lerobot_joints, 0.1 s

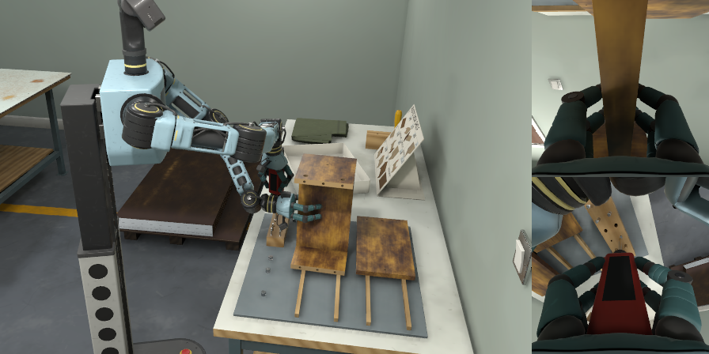R joints 76 0 -99 70 74 -68 -63, 483 92 195, 13 13 -98, -72 69 0, 35, tips 19 -26 129, 19 25 130, -19 25 130, -19 -25 130. L joints 51 3 -110 56 -56 -57 45, 587 -76 183, 92 -38 1, 38 92 0, 9, tips 18 12 130, 19 -12 131, -19 -12 131, -19 12 130. Torso joints 866. Base. Camera 148 -1537 1044, 16 88 -44, 98 -17 1
{"right_j1.pos": 76.0, "right_j2.pos": 0.1, "right_j3.pos": -98.5, "right_j4.pos": 70.1, "right_j5.pos": 74.2, "right_j6.pos": -68.0, "right_j7.pos": -62.5, "right_grip.pos": 31, "right_thumb_x.pos": 19.1, "right_thumb_y.pos": -26.4, "right_thumb_z.pos": 129.2, "right_index_x.pos": 18.6, "right_index_y.pos": 24.5, "right_index_z.pos": 129.5, "right_middle_x.pos": -18.6, "right_middle_y.pos": 25.0, "right_middle_z.pos": 130.0, "right_ring_x.pos": -18.6, "right_ring_y.pos": -24.8, "right_ring_z.pos": 129.7, "left_j1.pos": 50.5, "left_j2.pos": 2.7, "left_j3.pos": -109.7, "left_j4.pos": 56.3, "left_j5.pos": -56.2, "left_j6.pos": -57.3, "left_j7.pos": 45.0, "left_grip.pos": 8, "left_thumb_x.pos": 18.0, "left_thumb_y.pos": 12.2, "left_thumb_z.pos": 129.7, "left_index_x.pos": 18.6, "left_index_y.pos": -12.5, "left_index_z.pos": 130.5, "left_middle_x.pos": -18.6, "left_middle_y.pos": -12.4, "left_middle_z.pos": 130.6, "left_ring_x.pos": -18.6, "left_ring_y.pos": 12.3, "left_ring_z.pos": 130.5, "t1.pos": 866.1, "forward.pos": 0.0, "left.pos": 0.0, "turn_left.pos": 0.0}

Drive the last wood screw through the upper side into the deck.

{"right_j1.pos": 75.7, "right_j2.pos": 0.0, "right_j3.pos": -98.6, "right_j4.pos": 69.7, "right_j5.pos": 74.3, "right_j6.pos": -67.9, "right_j7.pos": -62.8, "right_grip.pos": 18, "right_thumb_x.pos": 19.0, "right_thumb_y.pos": 2.6, "right_thumb_z.pos": 118.1, "right_index_x.pos": 18.6, "right_index_y.pos": -21.4, "right_index_z.pos": 97.6, "right_middle_x.pos": -18.6, "right_middle_y.pos": -19.0, "right_middle_z.pos": 104.0, "right_ring_x.pos": -18.6, "right_ring_y.pos": 20.2, "right_ring_z.pos": 99.7, "left_j1.pos": 50.5, "left_j2.pos": 2.7, "left_j3.pos": -109.7, "left_j4.pos": 56.3, "left_j5.pos": -56.2, "left_j6.pos": -57.3, "left_j7.pos": 45.0, "left_grip.pos": 0, "left_thumb_x.pos": 17.9, "left_thumb_y.pos": -17.9, "left_thumb_z.pos": 111.6, "left_index_x.pos": 18.6, "left_index_y.pos": 32.3, "left_index_z.pos": 88.7, "left_middle_x.pos": -18.6, "left_middle_y.pos": 32.5, "left_middle_z.pos": 88.6, "left_ring_x.pos": -18.6, "left_ring_y.pos": -32.3, "left_ring_z.pos": 89.7, "t1.pos": 865.8, "forward.pos": -0.1, "left.pos": 0.2, "turn_left.pos": 0.0}
